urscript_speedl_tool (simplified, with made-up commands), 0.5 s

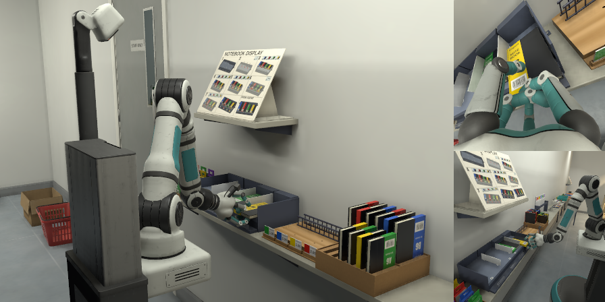R 62 565 1740, 75 39 53, -31 92 -23, 44, tips 0 -25 147, -14 4 117, 20 26 146, -20 26 146, 20 7 91. Base. Camera 637, 0 19 98, 100 2 0

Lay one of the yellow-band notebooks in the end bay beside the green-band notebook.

speedl(in_tool([-0.002, 0.018, -0.024, 0.00, 0.00, 0.00]), a=5)
rq_move(188)
set_thumb([0.000, 0.004, -0.001])
set_index([0.000, 0.000, 0.000])
set_middle([0.000, 0.000, 0.000])
set_ring([0.002, 0.000, 0.000])
set_little([0.000, 0.000, 0.000])
set_base([0.000, 0.000, 0.000])
